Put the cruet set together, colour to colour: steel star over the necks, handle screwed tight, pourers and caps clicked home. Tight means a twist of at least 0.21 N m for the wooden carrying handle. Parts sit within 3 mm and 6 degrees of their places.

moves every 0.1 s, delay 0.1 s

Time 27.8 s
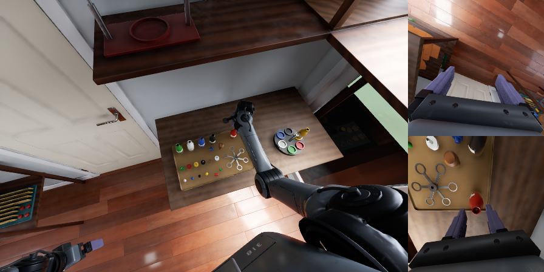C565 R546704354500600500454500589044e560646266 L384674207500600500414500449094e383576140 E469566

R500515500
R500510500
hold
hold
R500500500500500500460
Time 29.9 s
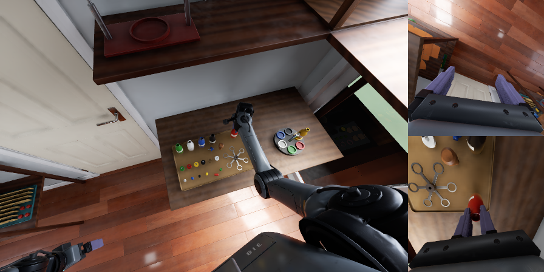C565 R547706353500600500456500590021e560646265 L384674207500600500414500449094e383576140 E469566

R541487483500507501500
R547491481500508500500
R549493483500509500500
R551494484499509500500e511503484
R550494485499509499500
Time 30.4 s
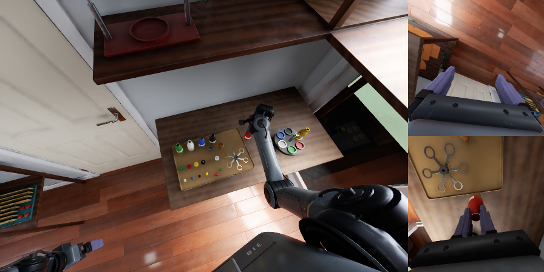C565 R569699345500600501469499595021e569649256 L384674207500600500414500448094e383576140 E469566

R550495486500510499500
R551495488500510500500
R551496489500510500500
R551496490500511499500
R552496491500511499500
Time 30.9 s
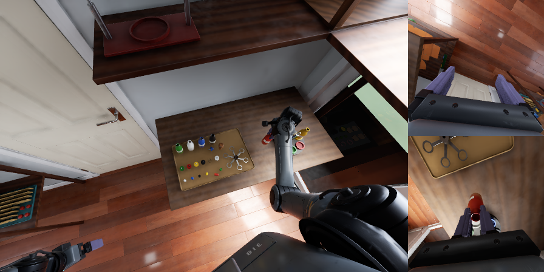C565 R597696337499600500487500599021e573649252 L384674207500600500414500449094e383576140 E469566

R552495493500510500500
R552495494500510500500
R552496495500510499500
R553497497500509499500
R552498500500508500500
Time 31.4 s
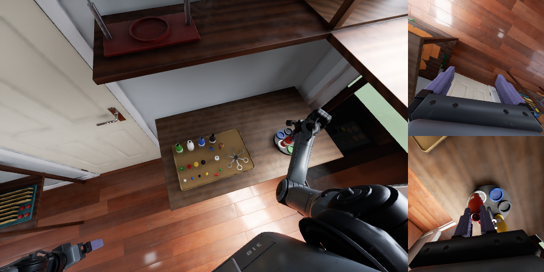C565 R626694333500600500507500600021e580647257 L384674207500600500414500449094e383576140 E469566

R551500502500507500500
R547502503500507499500
R535507503500507499500
R521512503500505500500
R509512501500503500500
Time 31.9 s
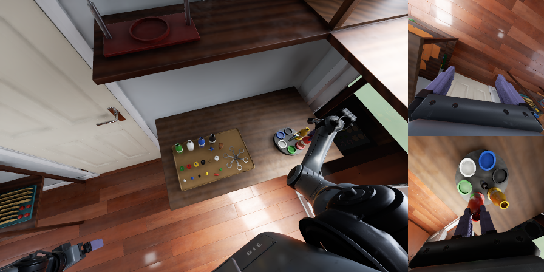C565 R652695333500600500521500598021e591641268 L384674207500600500414500449094e383576140 E469566

R502509500
R500506500
R500503500
hold
hold
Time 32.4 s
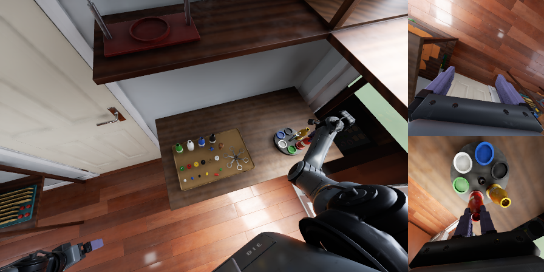C565 R654699334500600500524500597021e591640270 L384674207500600500414500449094e383576140 E469566

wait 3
R500501500
R501502500
R501503501
R500504501
R500505500
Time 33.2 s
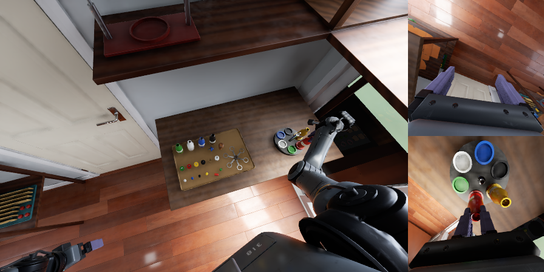C565 R654700334500600500524500597021e591640271 L384674207500600500414500449094e383576140 E469566

R500506499
R500505500
R500505501
R500506500
R500505500
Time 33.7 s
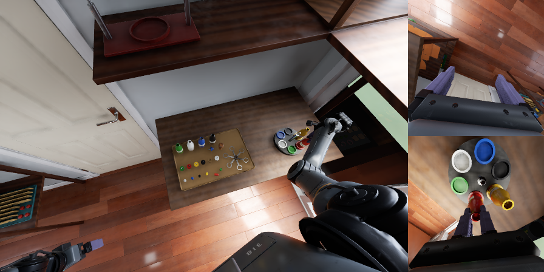C565 R654703334500600500524500597021e591639271 L384674207500600500414500449094e383576140 E469566

hold
hold
R499502500500500500512
hold
hold
hold
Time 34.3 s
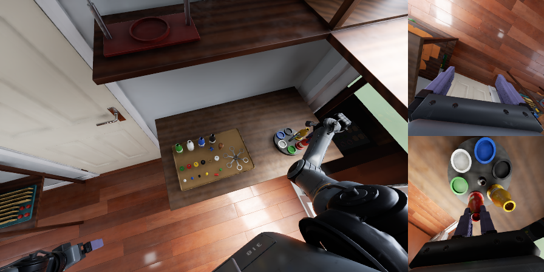C565 R654704334500600500524500597024e591639272 L384674207500600500414500449094e383576140 E469566

R500501500
hold
hold
hold
R500494500
R499488500500499500500
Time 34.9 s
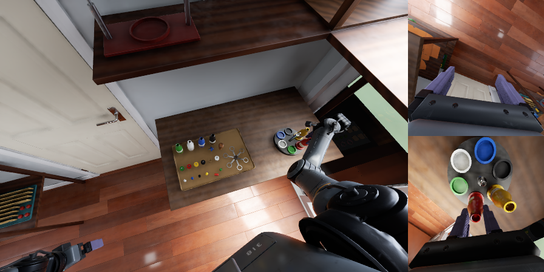C565 R654705334500600500524500597033e591639272 L384674207500600500414500449094e383576140 E469566

R493481501500497500500
R484477502500495500511
R471478503500494500500
R458482503500493500500
R450488503500493500500
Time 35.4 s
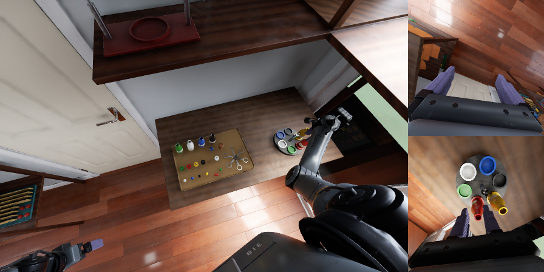C565 R645694335500600500516500599033e589642267 L384674207500600500414500449094e383576140 E469566

R448492503500492500500
R448495503500491501500
R448496503500490501500
R448498503499490500500
R448500503500490500500
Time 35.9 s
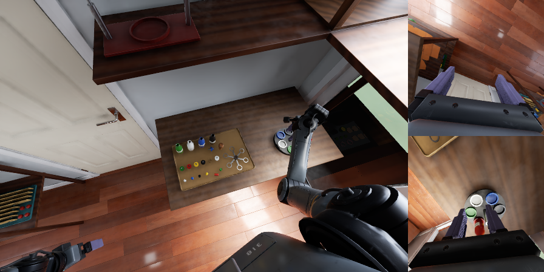C565 R616690337500600500499500600044e580647257 L384674207500600500414500449094e383576140 E469566

R448500503500489501500
R448501503500489501500
R448501504500489500500
R448501503500488500500
R448501503500488501500
